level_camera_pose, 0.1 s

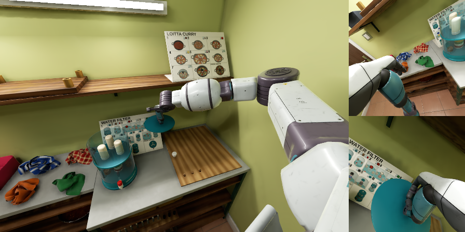R -98 476 715, -3 100 9, -31 -10 95, 0, tips 24 51 132, 27 73 135, 9 56 79. L -589 475 132, 0 100 0, 55 0 -84, 119, tips 21 13 152, 30 -130 154, 6 -130 154. Base. Head -33 31. Camera 762, 0 52 86, 100 0 0
R476619429497600509469490595000t500500500i500500500m500500500 L353619283500600500555500416119t500500500i500500500m500500500 B500500500 E500500

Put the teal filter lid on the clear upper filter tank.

R467614422496600509460490591000t502512493i502487493
